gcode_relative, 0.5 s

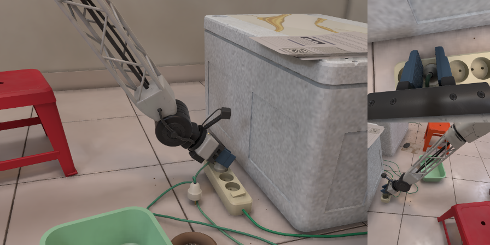R 856 -768 76, 52 -59 -61, -72 -69 6, 23. Camera 31 -1067 548, 82 42 -39, 47 -88 2

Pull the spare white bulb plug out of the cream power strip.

G91 G1 X-8.7 Y-8.1 Z0.7 A6.0 B-6.7 C-0.6 S0.0
